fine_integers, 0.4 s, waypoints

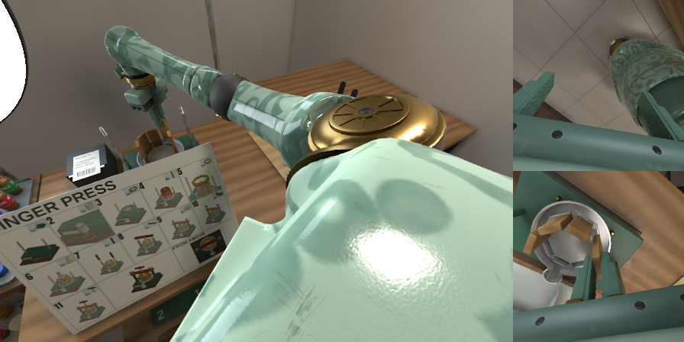R 597 -407 1003, 0 -1 -100, 18 -98 1, 9. L 154 337 781, -1 0 -100, 0 -100 0, 110. Base. Head -63 51. Camera 88 -67 1408, 29 -57 -77, -89 -46 0
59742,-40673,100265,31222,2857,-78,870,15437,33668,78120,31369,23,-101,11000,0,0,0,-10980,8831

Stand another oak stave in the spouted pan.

59763,-40119,99140,31212,2780,45,0,15388,33630,78147,31371,21,-97,11000,-6,-12,-2,-10977,8831
